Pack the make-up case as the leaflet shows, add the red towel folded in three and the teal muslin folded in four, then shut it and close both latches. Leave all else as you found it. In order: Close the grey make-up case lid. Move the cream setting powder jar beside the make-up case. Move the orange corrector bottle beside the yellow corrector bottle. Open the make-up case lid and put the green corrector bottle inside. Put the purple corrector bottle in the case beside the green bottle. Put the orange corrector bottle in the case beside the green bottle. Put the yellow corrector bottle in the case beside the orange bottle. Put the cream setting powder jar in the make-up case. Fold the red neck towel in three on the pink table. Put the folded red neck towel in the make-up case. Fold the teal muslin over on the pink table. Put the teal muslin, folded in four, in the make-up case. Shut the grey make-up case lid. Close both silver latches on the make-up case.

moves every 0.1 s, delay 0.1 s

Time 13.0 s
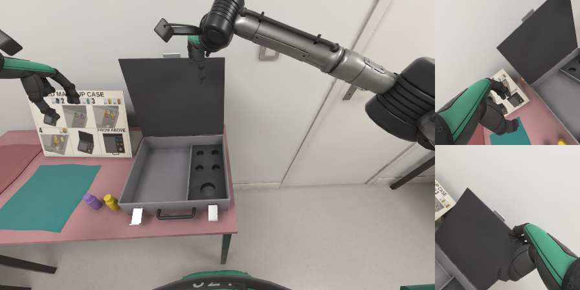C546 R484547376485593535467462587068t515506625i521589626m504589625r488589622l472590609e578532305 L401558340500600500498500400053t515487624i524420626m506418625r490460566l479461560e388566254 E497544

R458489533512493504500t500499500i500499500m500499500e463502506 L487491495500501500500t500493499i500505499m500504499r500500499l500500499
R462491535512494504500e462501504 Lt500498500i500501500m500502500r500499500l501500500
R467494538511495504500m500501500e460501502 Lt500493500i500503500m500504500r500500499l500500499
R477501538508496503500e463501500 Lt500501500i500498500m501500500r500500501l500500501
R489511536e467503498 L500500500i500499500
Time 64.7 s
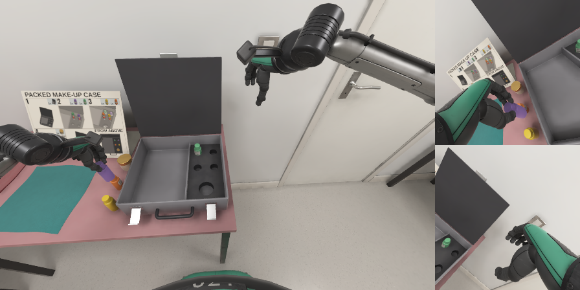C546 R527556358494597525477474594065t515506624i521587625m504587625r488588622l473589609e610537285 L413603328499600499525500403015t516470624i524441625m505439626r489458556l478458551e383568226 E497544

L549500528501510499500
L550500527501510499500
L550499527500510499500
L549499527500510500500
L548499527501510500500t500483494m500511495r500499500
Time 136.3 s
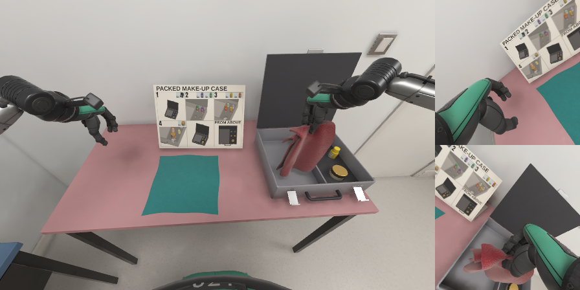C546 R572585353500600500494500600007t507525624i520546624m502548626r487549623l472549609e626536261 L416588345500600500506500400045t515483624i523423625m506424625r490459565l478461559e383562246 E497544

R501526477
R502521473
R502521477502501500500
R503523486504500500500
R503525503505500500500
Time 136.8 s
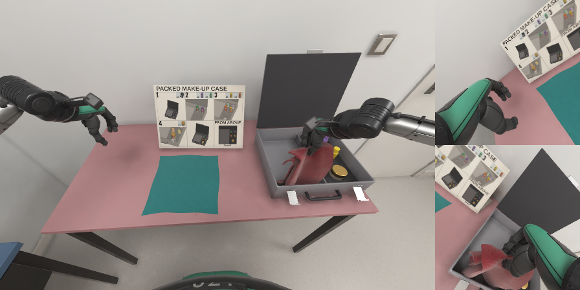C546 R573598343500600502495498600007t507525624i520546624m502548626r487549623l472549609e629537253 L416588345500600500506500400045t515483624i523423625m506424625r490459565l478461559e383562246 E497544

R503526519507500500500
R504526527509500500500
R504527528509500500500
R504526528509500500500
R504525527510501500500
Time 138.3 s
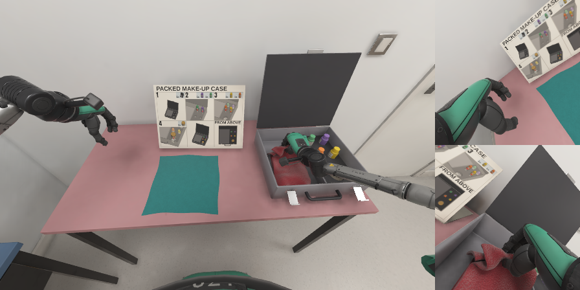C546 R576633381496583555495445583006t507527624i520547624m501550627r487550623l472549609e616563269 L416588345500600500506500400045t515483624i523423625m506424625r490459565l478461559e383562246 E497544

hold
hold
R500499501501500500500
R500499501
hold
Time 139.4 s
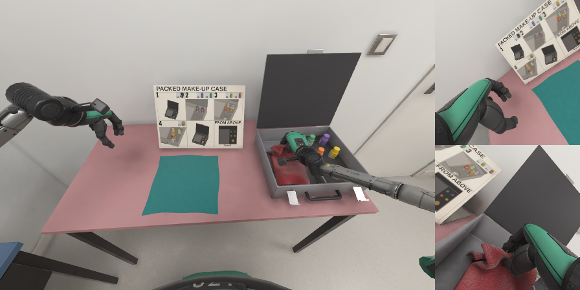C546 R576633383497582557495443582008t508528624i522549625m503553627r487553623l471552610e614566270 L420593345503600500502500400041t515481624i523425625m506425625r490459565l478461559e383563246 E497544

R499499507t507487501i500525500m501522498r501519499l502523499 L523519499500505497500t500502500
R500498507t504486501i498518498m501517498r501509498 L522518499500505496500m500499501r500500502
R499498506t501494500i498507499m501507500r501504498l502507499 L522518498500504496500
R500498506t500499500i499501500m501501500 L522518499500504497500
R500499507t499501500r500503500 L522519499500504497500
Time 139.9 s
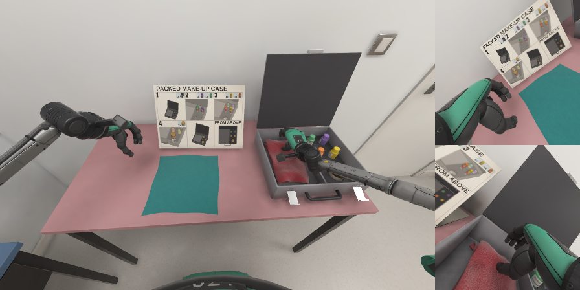C546 R576632387497582557495443582047t516516624i521578625m504578625r488575621l473578610e612566272 L433602345509600499494500400040t515481624i523425625m507425625r490460566l479461559e387569247 E497544

R500496507499500500500m500499500e498495507 L521518499500504497500
R499480506495500500500e506476510 L513511499500503498500
R501462504489501499500e513458511
R498453500485501499500e513450510
R493453496484500500500e509451508 L499499500
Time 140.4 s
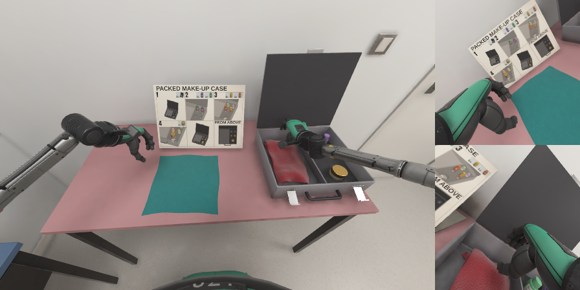C546 R576622389498587549495451587045t515517624i521576625m504577625r487577622l473579610e613558276 L440608344512599498489500401041t515481624i523425625m507425625r490460566l479461559e390573247 E497544

R482461490485500501500
R468476482488499501500
R458490477490499501500
R454496476492499502500
R453498477494499502500e493495510
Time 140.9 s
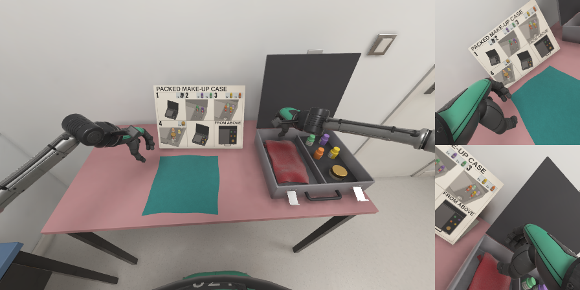C546 R561608381496596529494471596045t515517624i521576625m504576625r487577622l473579610e615542279 L440609345512599498489500401041t515481624i523425625m507425625r490460566l479461559e390574248 E497544

R454499476494499502500e491496512
R454499476494499502500
R454498476494498502500
R454499476494498501500
R454499476494499501500
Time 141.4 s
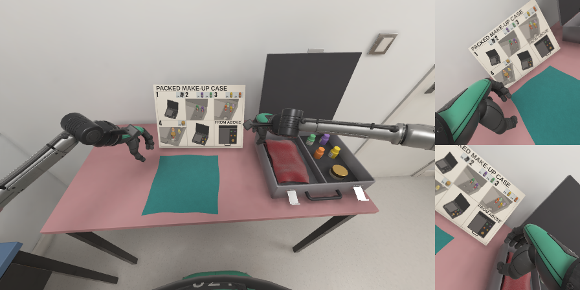C546 R537607367493598518493481598045t515517624i521576625m504577625r487577622l473579610e611541285 L440608344512599498489500401041t515481624i523425625m507425625r490460566l479461559e390573248 E497544

R454499476494499502500e481499517
R454499476494499502500
R455499476494499502500
R454500476494499502500
R454499476494499502500e473502517
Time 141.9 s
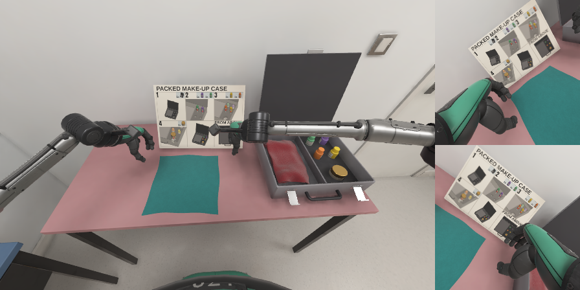C546 R513607353490599507491492599045t515517624i521576625m504576625r487577622l473579610e600542294 L440608344512599498489500401041t515481624i523425625m507425625r490460566l479461559e390573248 E497544

R455499476494499501500e469501517
R466498483496499501500e477501512
R484499492
hold
hold
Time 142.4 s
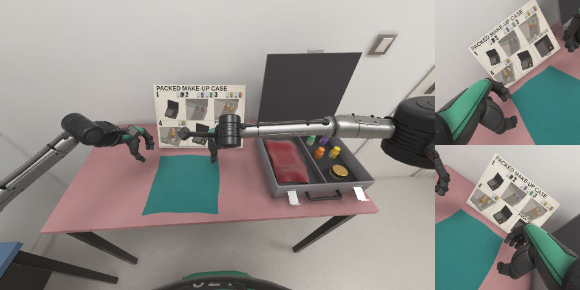C546 R497607344488599500490499599045t515517624i521576625m504576625r487577622l473579610e588543300 L440608344512599498489500401041t515481624i523425625m507425625r490460566l479461559e390573248 E497544

hold
hold
R497522500499499500500t500502500i500498500m500498500r500498500l500499500 L502523500
R494545501t500505500m500499500l500498500 L504545501500499499500
R493556502t500502500m500498500l500500499e484526501 L505556501
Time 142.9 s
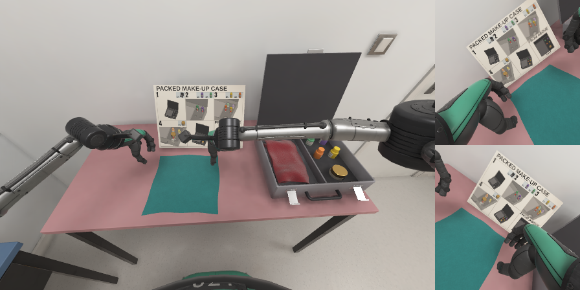C546 R496613345488599499489500599043t515518624i521575625m504576625r488576622l473578610e587545301 L440614345512599498489500401041t515481624i523425625m507425625r490460566l479461559e390574247 E497544

R493554502500499500500t500505499i500497500l500499500e483524500 L505555501
R494553501t500499500i501500500e482524499 L505554501501499500500
R495550500500499500500i500501500 L504551500
R497543500i500501500 L503543500
R499533500 L501534500
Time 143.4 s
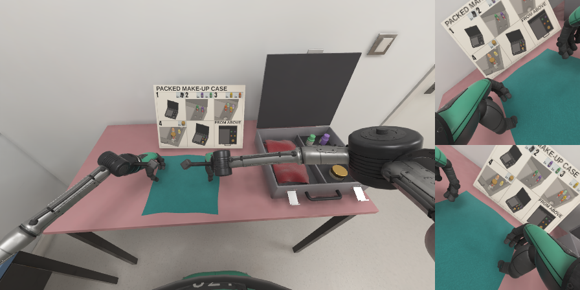C546 R492641345488599498488501599040t515520624i521574625m504574625r488575622l473577610e579558300 L443643345513599499491500400041t515481624i523426625m506425625r490460566l479461559e397584245 E497544

R500523500 L500523500
R500514499 L500514500
R500507499 L500506499
hold
Rm500501502
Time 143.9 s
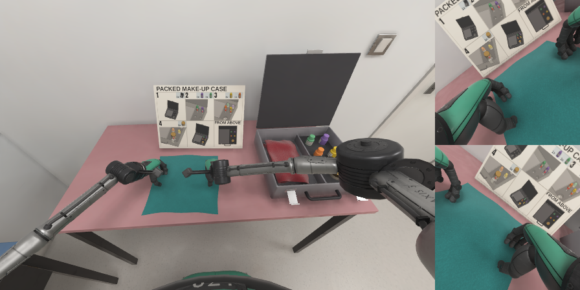C546 R492649346488599499488500599039t515520624i521574625m504574624r488575622l473577610e575564299 L443650346512599500490501400040t515480624i523426625m506426625r490460566l479461559e401587246 E497544

Lt500500501
Rt500502500i500497500m500500502r500497500l500499500 Lt500498501i500503500m500502501
R501504499t500505500i500495500m500497501r500495500l500497500 Lt500496501i500505500m500504501
Ri500495500m500496501r500495500 Lt500495500
Rt500505500i500495500r500495500l500497500 L499504499t500494500i500505500m500505500
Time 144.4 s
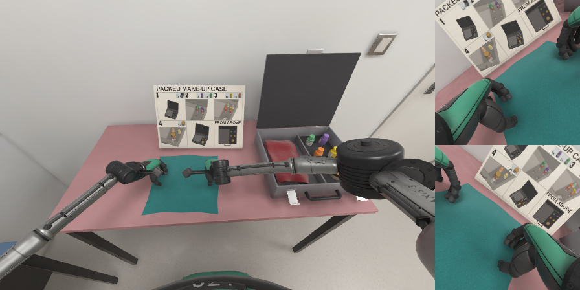C546 R492648346488599499488499599034t515522624i521571625m504572624r488571622l473575610e575564299 L443650346512599500490501400036t515480625i523429625m507428625r490460566l479461559e400587245 E497544

Rt500504500i500495500m500497501r500495500l500496500 Lt500494500i500505500m500505500
Rt500504500i500495500m500497501r500495500 Lt500494500i500505500m500505500
Rt500504500i500495500m500497501r500495500l500496500 Lt500494500i500505500m500505500
R501503499t500505500i500495500m500497501r500495500l500495500 Lt500494499i500505500m500505500
Rt500505500i500495500m500497501r500495500l500495500 Lt499494499i500505500m500505500
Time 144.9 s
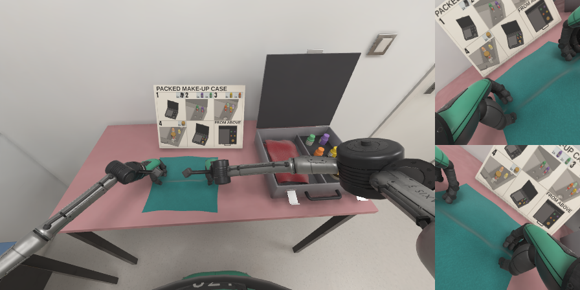C546 R492648346488599499488500599022t516527625i521563625m504565624r488564622l473570610e575564299 L443650346512599500490501400023t516473625i523436625m507433625r490460566l479461559e400587245 E497544

R501504500t499505500i500495500m500497501r500495500l500494500 Lt499493499i500505500m499505500
Rt499505500i500494500m500497501r500495500l500494500 L500503499i500505500m499505500
Rt499505500i500494500m500497501r500495500l500494500 Lt500496500i500505500m499505500
Rt500505500i500494500m500497501r500495500l500494500 L499504498t500495500i500505500m500505500
Rt500506500i500494500m500497501r500495500l500494500 Lt500494500i500506500m500506500
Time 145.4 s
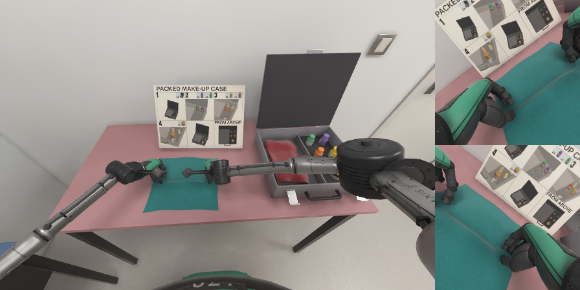C546 R492648346488599499488500599009t515534625i521555626m504560624r488556622l472561610e575564299 L443650346512599500490501400013t515469625i523444626m506438626r490460566l479461559e401587245 E497544

Rt500506500i500494499m500497501r500495500l500494500 Lt500493500i500506500m500501500
R502503500t499506500i500494499m500497501r500495500l500494500 Lt500493499i500506499
Rm500496500r500494500l500494499 Lt500493499i500506498
R501504500t499502499m500496500l500495499 L499504500t499494499i500504499
Ri499497499m500495500 Lt499494500
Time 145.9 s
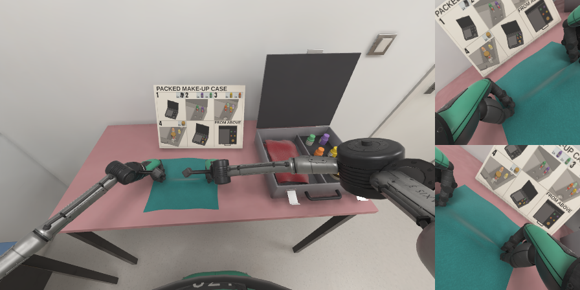C546 R492648346488599499488500599002t516537626i522551626m504555625r487548622l472551609e575564299 L443650345512599500490501400000t515461625i524452625m506440625r490460566l479461559e400587245 E497544

Rm500495500 Lt500494500
Lt500494499
Rt500510497i500495498m500500499 Lt500492497i498503499m500503499
Rt501522492i499489496m500498498 Lt502481492i497509496m500509496r500500497l500500498
Rt503533486i498483493m500495497 Lt503472486i495515493m499513494
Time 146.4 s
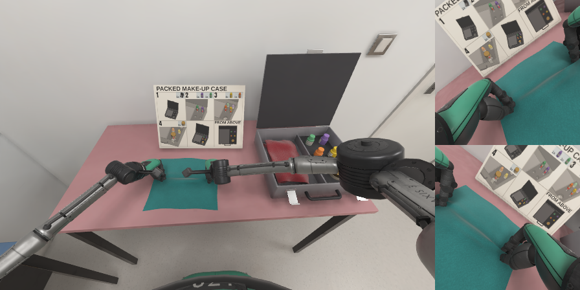C546 R492648346488599498488500599000t515535625i521549625m504551625r487547622l472549609e575564299 L443650345512599500490501400000t515457625i524451625m506441625r490460566l479461559e400587245 E497544

Rt504536484i498482492m500493497 Lt504471485i494516493m499513494l500500497
Lr500500497
Ll501500498
Lr500500497l501499498
Rt504535483i498481491m501493496 Li495510495r500500497l501499498
R501502501 L500500500l500500498
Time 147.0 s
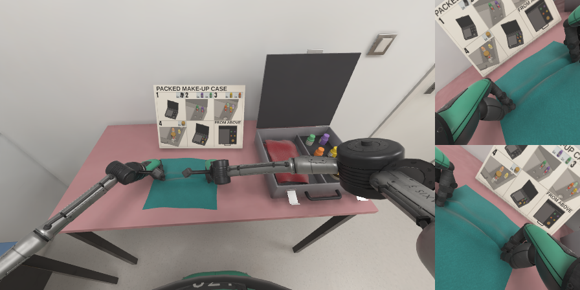C546 R492648345488599498488500599000t515538625i521550625m504551624r487547622l472549609e575564299 L443651345512599500490501400000t513453623i524457623m506442624r491460561l479460555e401587245 E497544

R500492501 L501491500r499500497l500500498
R499479503 L502479502l500500498
R499467509t503533484m500495498 L501467509t505476488i496508496m499511495r500499498
R500462515e504479507 L501462515t504484493i497504498m500507498r500499498l500499498
R500460519e502477508 L501460519t504489496i498502499m500505499
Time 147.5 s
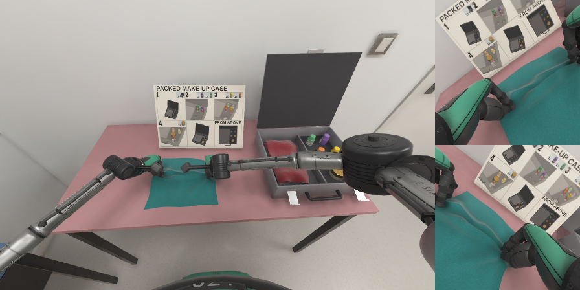C546 R492641347488599498488500599000t516539625i522551626m504549623r487546622l472549609e577561299 L443643346513599499491500400000t513453623i523457623m506442624r490460558l479460552e399585246 E497544

R500460521e501478507 L500461520r500499499
R499461521e500480506 L500461520r500498499
R499462519 L500462519l500499500
R500468514501500500500 L500469514501500500500
R501478507502501500500 L500478507502500500500r499499500
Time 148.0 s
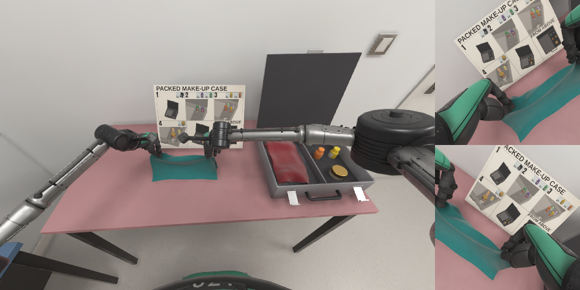C546 R491620357488599498488500599000t516540625i522551626m504548623r487546622l472549609e578550303 L444623357512599499491500400000t513454623i522455624m506442624r490458556l478458551e400581256 E497544

R500497495504501500500 L500497495503500500500
R499514483505500500500 L499514484504499500500
R500525475507500500500 L500524475506499499500t504487495i499505498m500506498
R500526472509500501500e507517493 L500526471508500499500t504488495i499504498m500505498
R500527469510500501500e505518493 L500526470510500499500t504486495i498505498m500506498
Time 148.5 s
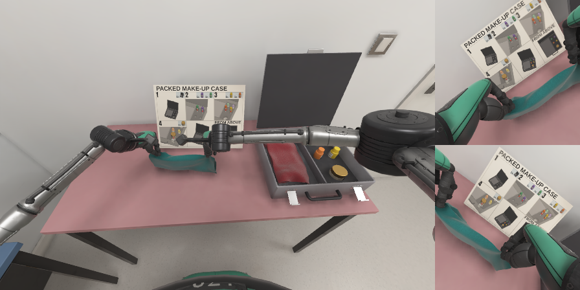C546 R492620353488599506489493599000t516539625i522551626m504548623r487546622l472549609e580552302 L443623353513599506492507401000t513454623i523455624m506442624r490457556l478458551e397581250 E497544

R500526468510500501500e503520492 L501526469510500499500t504488495i498503498m500505498
R500527468510500501500e501523491 L501527469510500499500
R500527469510500501500e499524490 L500527469510500499500i499504498
R499526469510499501500e497524490 L500526469510500499500t504487495i499505498m499506498
R499523469510499501500e496523490 L500524470510500499500
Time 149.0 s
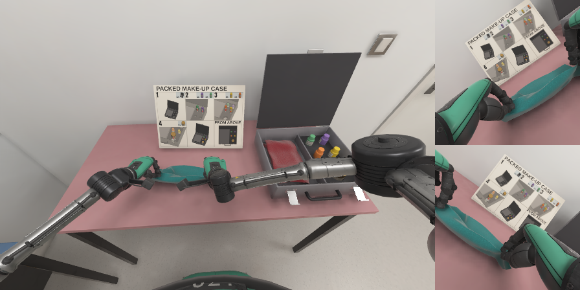C546 R492635338486596524489475596000t516539625i522551626m504548623r487546622l472549609e581563297 L444637338514596524492525404000t513453623i523455624m506442624r490457556l478458551e394584229 E497544

R500519470509500501500e495521490 L500519471509500499500t504484494i498506498m499508497
R500514472508500501500e496517491 L500514472508500499500t504486494i498505498m500507497
R500509473507500501500e495515492 L500510473507500500500t504489496i498504499m500506498
R500508475507500501500e495514493 L500508476506500500500t504486494i497505498m500508497
R500505485 L500505485504500500500t504489496i498503499m500506498
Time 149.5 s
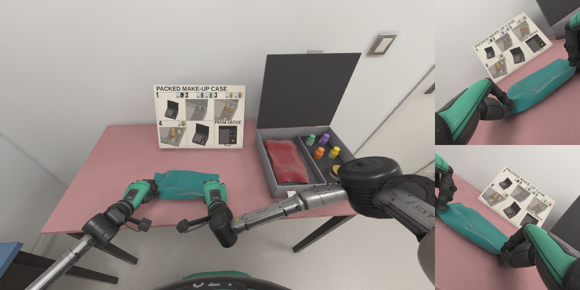C546 R492643323484591538489460591000t516540625i522551626m504548623r487546622l472549609e579573292 L444646323516591538492540409000t513453623i524456624m506441625r490457556l478458551e402587208 E497544

R500502495
Li499504498
L500500501
Lm500506497
hold
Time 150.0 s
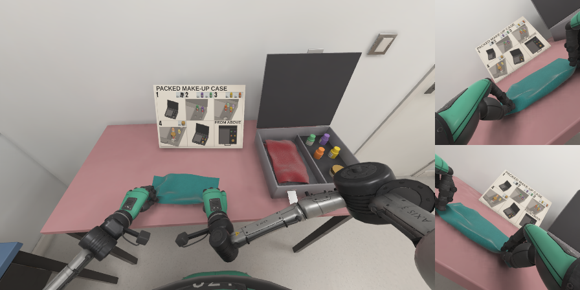C546 R492645319484589542490456589000t516540625i522551626m504548623r487546622l472549609e578575291 L444647319516589542492543410000t513453623i523456624m506442625r490457556l478458551e405588202 E497544

hold
R500500499t502525488i498486494m500500499r500504500l499503501 L500500499t503494497i499499500m500503498r500501501l501501501
R500500499t500506496i499502499m500510501r500510500l499512502 Lt503508500i501488502m500496499r500502504l501503503
R500499498t499488499i499514500m500513501r499519500l500519501 L500500498t502521501i501477502m501491500r500501506l501502507
R500499497t500483500i500516500m500518502r500522501 L500499497t503520502i502480502m501490501r500502508l500501504
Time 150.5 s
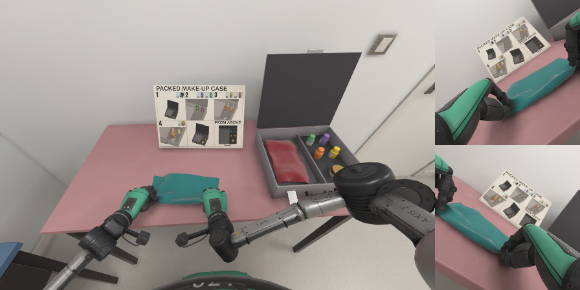C546 R492645319484589542490456589000t515540624i521553626m504551623r487550622l471553610e578575291 L444647319516590542492543410000t513453623i523454624m506440624r490458557l479459552e405588202 E497544

R500499496t500481501i500516499m500514501r500513500l500510499 L500499496t502518501i500487500l500501503
R500499494t500491501i500508500r501506500l501506499 L500498495t500508500i499493500l500500502
R500498493t500498500m500503500 L500497493t500503500r500500502
R500495492 L500495493i500497500l501500502
R500479494 L500481494
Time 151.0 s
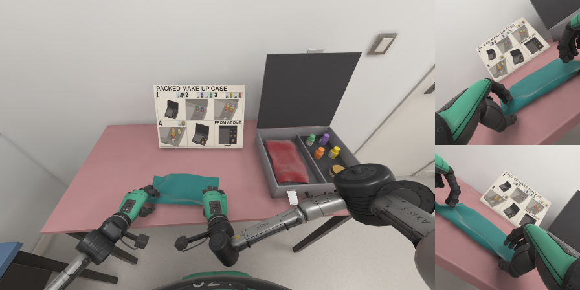C546 R492644317484589542490456589032t515523624i521570626m504570625r488570622l472571609e578576291 L444646317516589542492543410029t515476624i524432626m507431625r490460565l478460558e405587200 E497544

R500460497499498500500e510482508 L500463496
R499457506497494497500e514472513 L496455505497500501500
R496466514495488495500e515467513 L492457516494500502500
R495478520494485494500 L487463527492500503500
R495486522494484493500 L483468534491500503500
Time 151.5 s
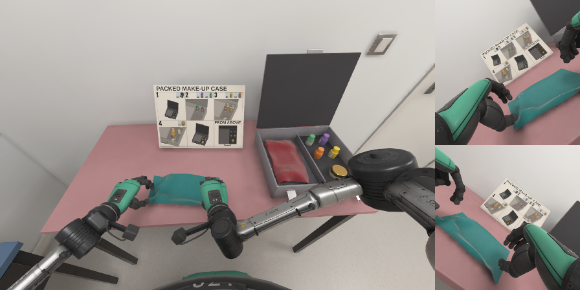C546 R491628318483591537480460590031t515524624i521570626m504570625r488570622l472572609e583566295 L442629318515591538492540409030t515476624i524431625m507431625r490460566l479461559e394578204 E497544

R495490521493483493500 L481471536490500504500
R495490521493483494500 L479471536489500504500
R496490520493484494500e503468508 L479470536490500504500
R496490520493484493500 L479469537490500504500
R495490520493484493500 L480470537490500504500
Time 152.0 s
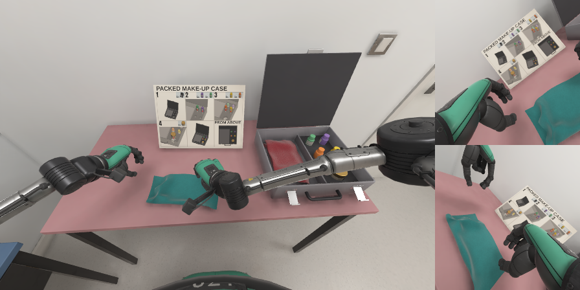C546 R488622328486597521449475582031t515524624i521570626m504570625r488570622l472572609e588550299 L431613336508597521490522403030t515476624i524431625m507431625r490460566l479461559e381564229 E497544

R494490521493483494500 L481470538490500504500
R495490521493483494500 L481470538490500504500
R495490520493484494500 L482470537491500504500
R495491519494485494500 L488479525494500503500
R495491518494485494500e471465506 L495490510498500501500
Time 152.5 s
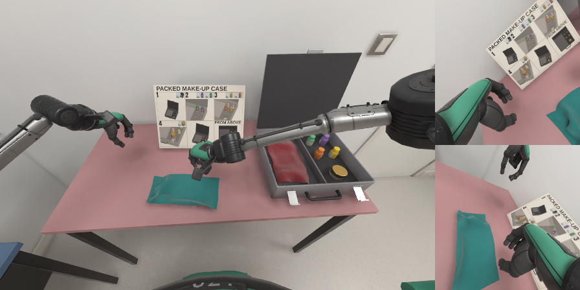C546 R486617337494600506424492565031t515524624i521570626m504570625r488570622l472572609e582532303 L420599354501600502489502401030t515476624i524431625m507431625r490460566l479461559e387567251 E497544

R496491513495489495500e478477504
R497494506498495498500e490491501
hold
hold
hold
